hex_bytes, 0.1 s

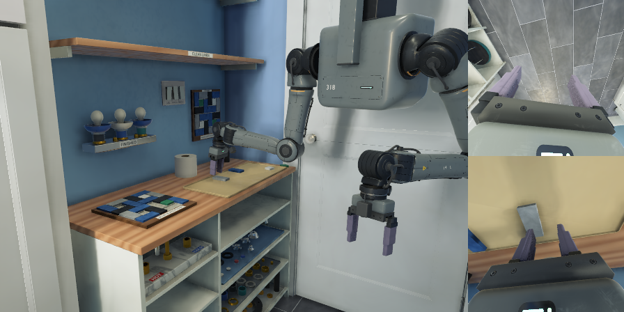R -87 413 1580, -13 99 8, -53 -1 -85, 45. L 352 410 818, -4 99 -9, 57 -5 -82, 94. Base. Camera 465, 0 21 98, 100 0 0

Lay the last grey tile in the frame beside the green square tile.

7EF79880D80080080085D800800800800800800000800800800
